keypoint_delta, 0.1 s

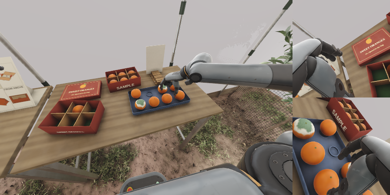R 132 392 428, -1 100 0, -79 -1 62, 44, tips 17 5 123, 27 87 125, 6 44 74, -13 41 66. L -484 167 239, 0 100 1, 37 1 -93, 96, tips 17 13 122, 29 -106 123, 6 -107 125, -18 -107 121. Base. Head -12 47. Camera 506, 0 73 69, 100 0 0

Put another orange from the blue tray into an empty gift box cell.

R520501504501500500500501499t500500500i500500500m500500500r500500500 L500500500499501500499501501 B500500500
